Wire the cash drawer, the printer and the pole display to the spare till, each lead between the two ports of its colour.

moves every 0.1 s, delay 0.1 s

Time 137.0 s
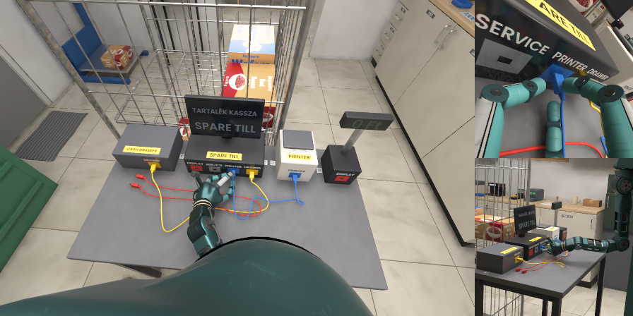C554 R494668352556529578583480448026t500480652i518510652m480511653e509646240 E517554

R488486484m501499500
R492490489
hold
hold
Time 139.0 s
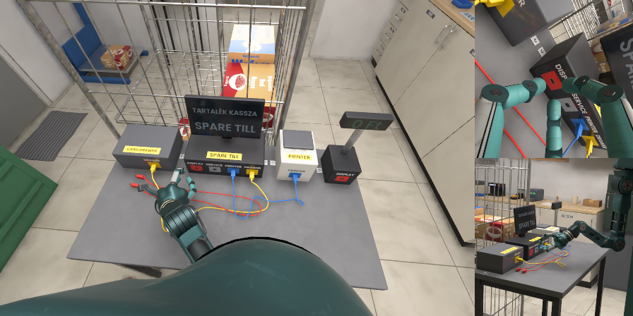C554 R453654344501543590587455520024t500480652i518510652m482510653e505647248 E517554

R459501501494482494500
R460502502494482494500
R461504502493482494500
R462505502493482495500
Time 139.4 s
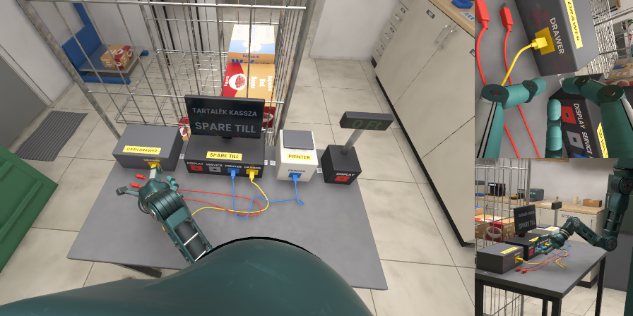C554 R435654345483552584574451546024t500480652i518510652m482510653e496645259 E517554

R465506502493482495500
R468507502494482494500
R472509502494482494500
R474510502494482494500
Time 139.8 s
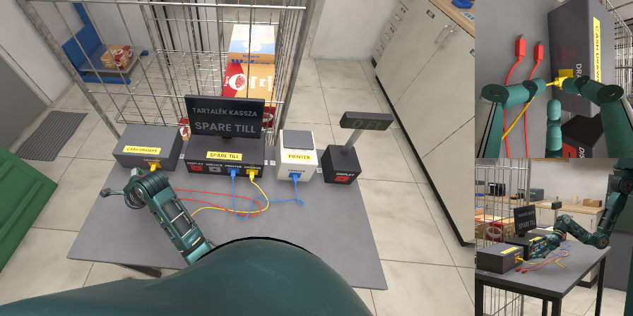C554 R419657345467561572555451568024t500480652i518510652m482510653e486641270 E517554

R479512503493482494500
R483513503493483495500
R489514502495487496500
R493514501497491497500
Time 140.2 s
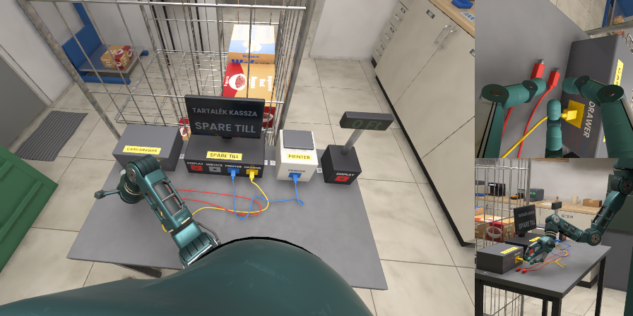C554 R410663346456571555531454583024t500480652i518510652m482510653e479636280 E517554

R497510500498495498500
hold
hold
hold
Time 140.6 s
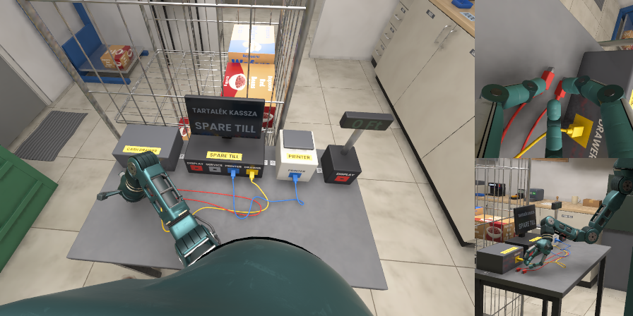C554 R408667346453574549522456587024t500480652i518510652m482510653e478634283 E517554

R498503506500496500500
R497507510501493500500
R498510509
R500513503
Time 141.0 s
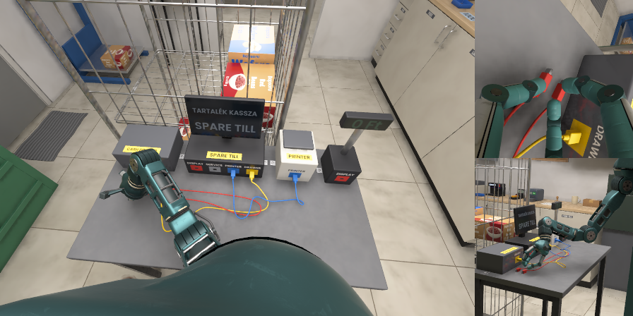C554 R407669348451573547517455588024t500480652i518510652m482510653e477632285 E517554

R500512501500500500500
R500511499t500503500i498499500m503498500
R500507500t500505500i496498500m505497500
Rt500505500
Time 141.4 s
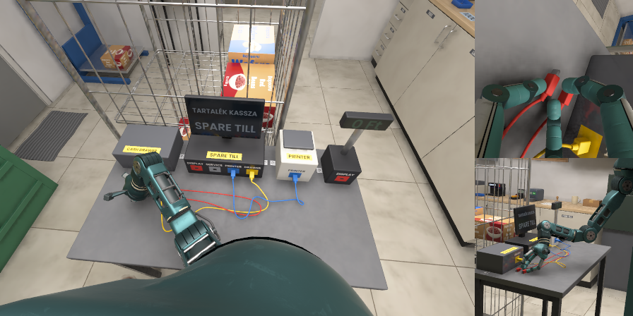C554 R407673349450573546516455588022t500481652i517510652m484510653e477632285 E517554

R500501500t500505500i496498500m505497499
R500501500t500505500i496498500m505497499
R500501500t500499500i496498500m501499499
R500502500i496498500
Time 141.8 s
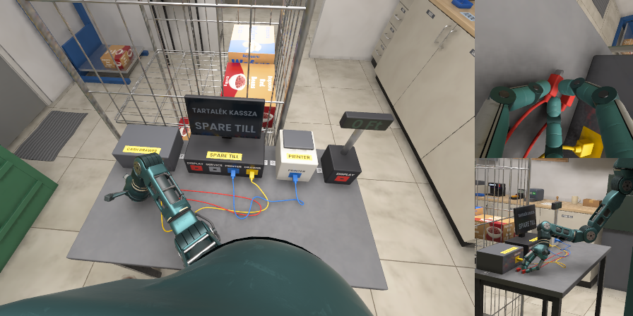C554 R407674349450573546516455588012t500486653i512507652m487507653e477633285 E517554

Rt500499499i496498500
Rt500503499i498499498m504498498
Rt500507498i493496496m509495496
R500501500t500507498
R500497500
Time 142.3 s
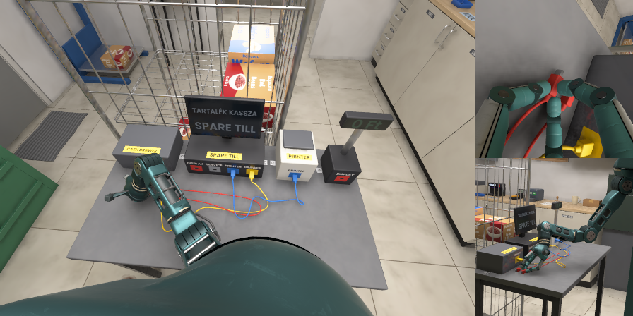C554 R407674349450573547517455588010t500487652i511507652m488507652e477633285 E517554

R500492500
R500483500i496498498
R500478500t500507497m508495496
R500484500t500508496m509495495
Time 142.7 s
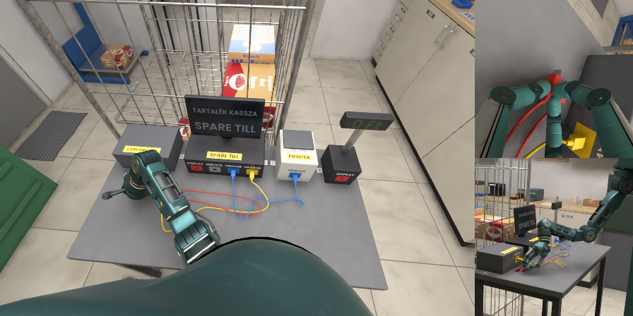C554 R407669349450573546516455588006t500487653i507504650m489507652e477632285 E517554

R500494500m508494495
R500499500i495497497
hold
hold
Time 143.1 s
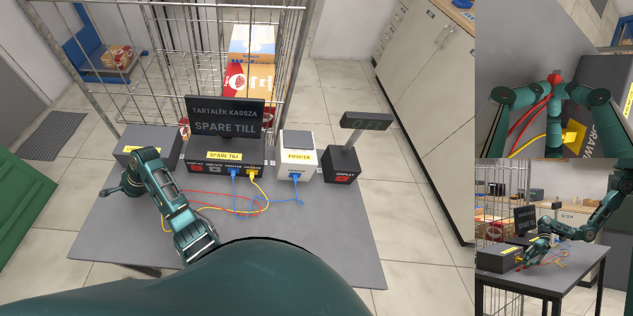C554 R407667349451573546516455588005t500487652i506504650m489506652e477632286 E517554

hold
R502487498498503504500
R504474497495506508500
R506467495493509510500
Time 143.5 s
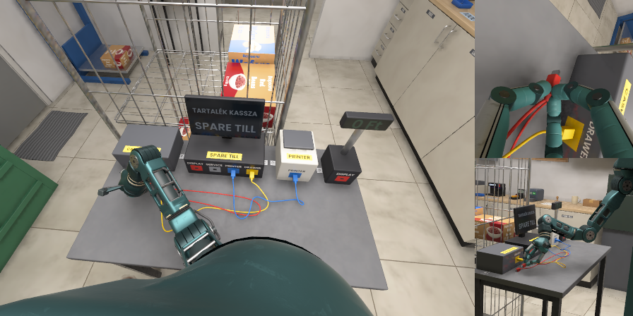C554 R407663348449572546521458588004t500487652i505503649m489506652e477632286 E517554

R507466495492511512500
R508468494492511513500
R508470495492511513500t500508496i496498498m510494495
R509473496492511513500t500509496i495497497m511494494
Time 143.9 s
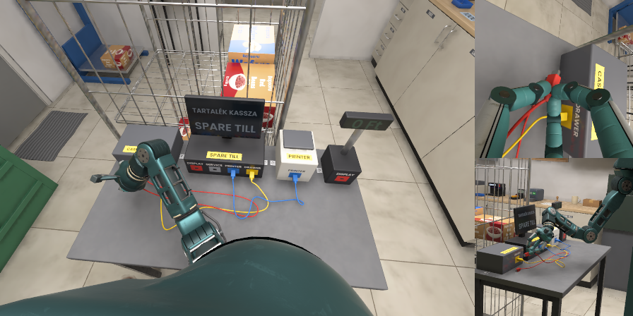C554 R410649346444568547540473588004t500487652i505503649m489506652e481634285 E517554

R510475496492511513500t500507497i497498499m509495496
R511479496492511513500
R511481497492512513500
R512484498492512513500t500508496
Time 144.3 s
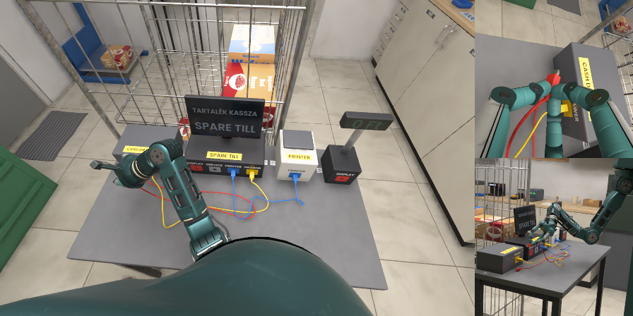C554 R414639344439563549558493581004t500487653i505503650m489506652e485636283 E517554

R512486498492511513500
R514490498492511513500
R515493499492511513500
R516496499492512513500
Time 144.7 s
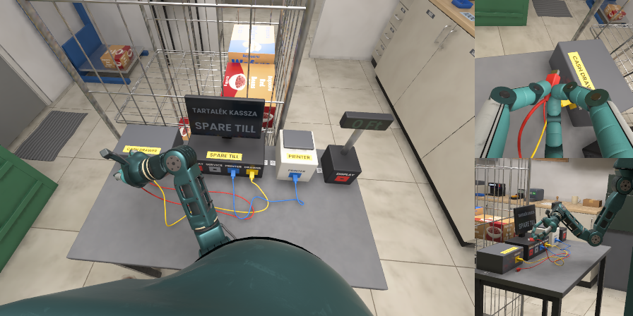C554 R420633343436557552570514570004t500487652i505503650m489506652e491640278 E517554

R516498500492512514500
R517501500492511513500
R519504501492511513500
R520507501493512513500
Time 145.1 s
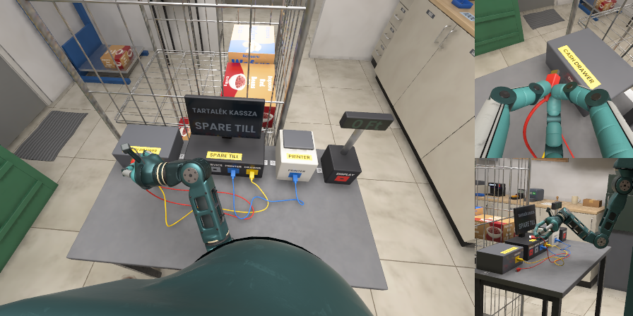C554 R427633344435551556575536555004t500487652i505503650m489506652e497643269 E517554

R520511501492512513500
R521513501492512513500
R522516501492511513500
R524519501492511513500
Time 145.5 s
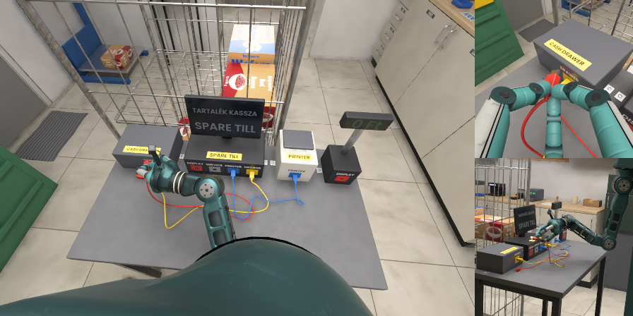C554 R436637344436546562574556536004t500487652i505503650m489506652e502646258 E517554

R525522501492512513500
R525524501492512512500
R525526501492512512500
R526529501492512513500
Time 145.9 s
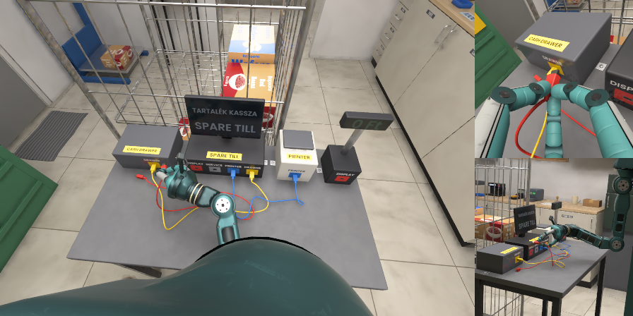C554 R446646345438541567567573517004t500487652i505503650m489506652e505647246 E517554

R527531501492511513500
R528533501492511512500
R527534502492511512500
R523529505494510510500
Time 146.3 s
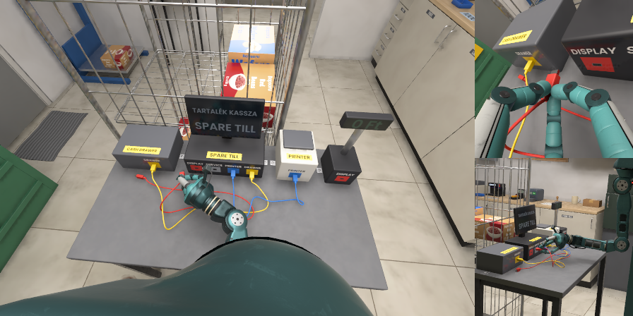C554 R458660345442538572553585497004t500487652i505503650m489506652e506646238 E517554

R518522507495508508500
R510512505
R504504502
hold
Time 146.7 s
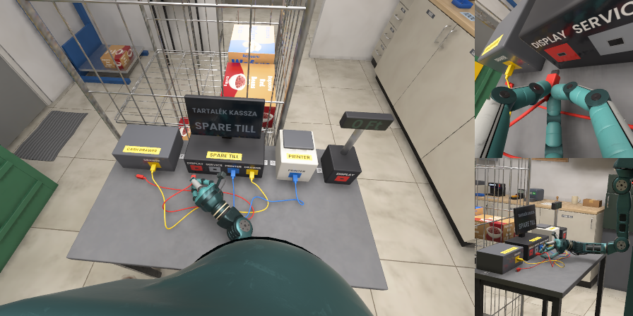C554 R464668347445537575543589488004t500487652i505503650m489506652e506646238 E517554

hold
hold
hold
R499500508500502501500
R500500515500504502500
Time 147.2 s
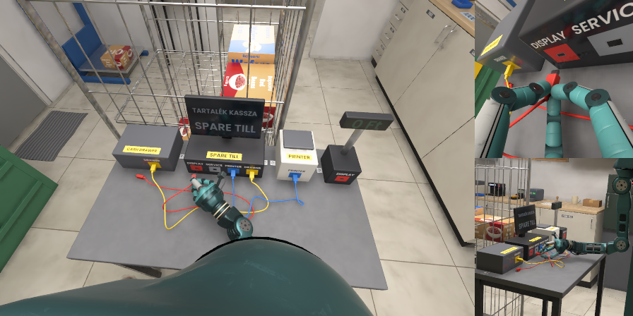C554 R465667348445537575544589488004t500487652i505503650m489506652e506646238 E517554

R500499515
R501500511500501501500
R501499507
R500500503
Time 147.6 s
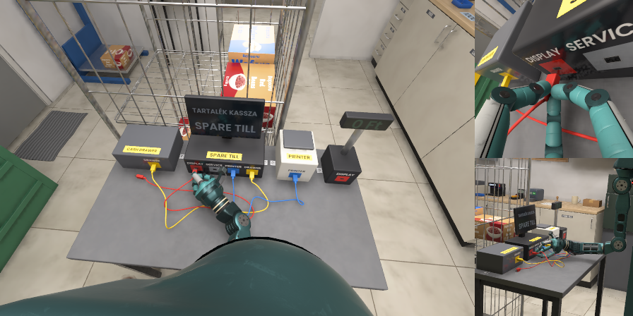C554 R465667353447536577541590487004t500487652i505503650m489506652e506647242 E517554

R500500502i496498498m510494495
R499501503t500509496i495497497m511494494
R499501504t500508497i497498498m510494495
R499501504t500506497i499499499m507496496
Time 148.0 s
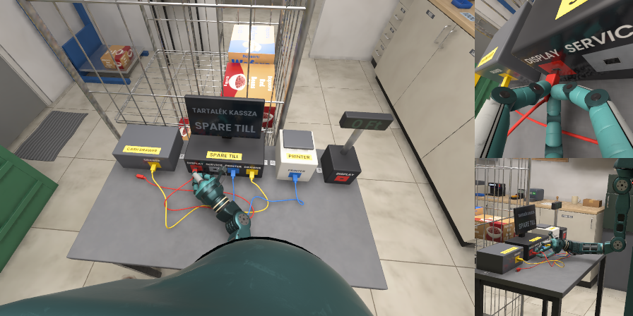C554 R465668354447536577541590487003t500487652i504502649m489506652e505647243 E517554

R499500506
R500500508
hold
R500500507
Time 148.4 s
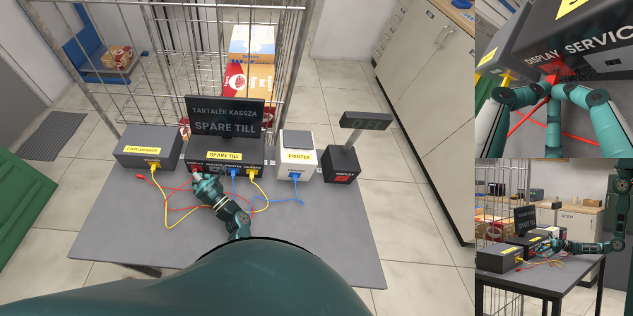C554 R464668355446536576541590487004t500488652i504503649m488507652e505647245 E517554

hold
hold
R500500502
R500499497
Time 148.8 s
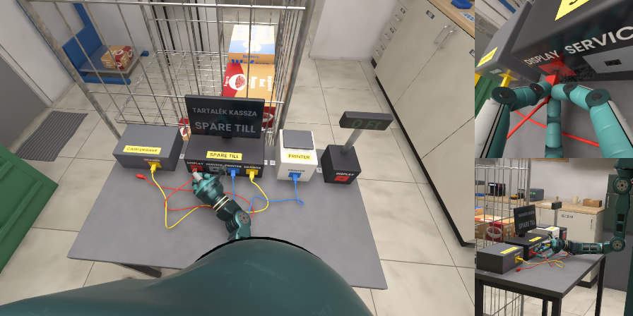C554 R464668355446536576541590487004t500488652i504503649m487507652e505647245 E517554

R499500492502503496500t500506498i498499499m510494496
R498500487504505493500t500507497i497498498m511494495
R498499484505506493500t500506497i498499499m509495495
R499499486504505494500t500506498i499499500m508495496
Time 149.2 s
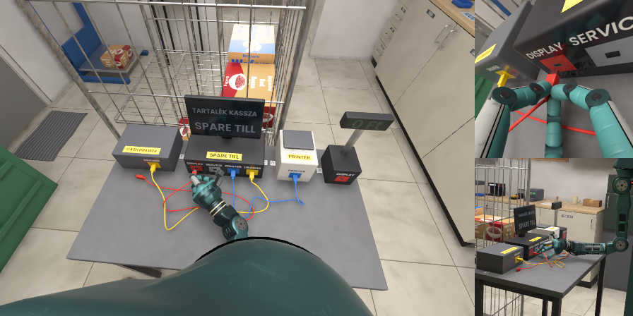C554 R464668350453536580546588488003t500488652i504502649m489507653e506646239 E517554

R500499492503503496500
hold
hold
hold
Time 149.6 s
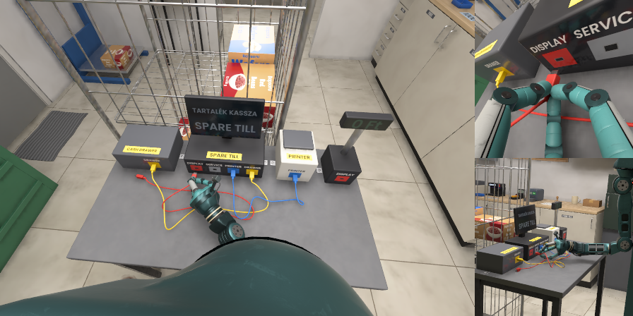C554 R464667348458535583550586489004t500488653i504502650m488507653e507646234 E517554

R501499506498498500500
R503498512497497499500
R503499513
R501500510499499499500
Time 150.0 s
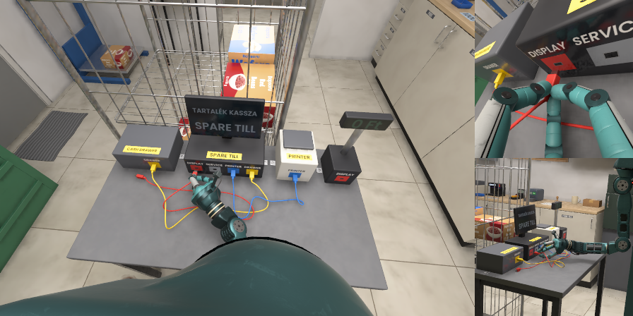C554 R465667351456538581551585488004t500488653i504502650m488507653e506646237 E517554

R500500506
R500499504
R500501502
R499501502
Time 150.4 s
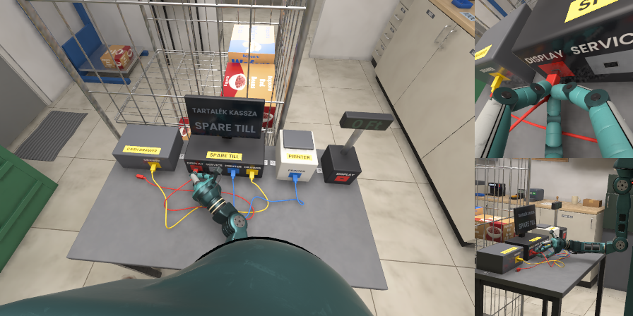C554 R465667353456538581551585488003t500488653i504502650m488507653e506646240 E517554

R499502503
R499502503
R499500504i498499499m509495495
R500499505
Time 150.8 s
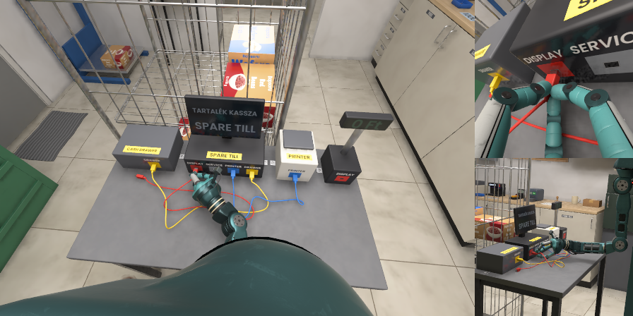C554 R465668354455538581551585488004t500488653i504502650m488507653e506646241 E517554

R500499505
R500499505
Rt500506497
hold
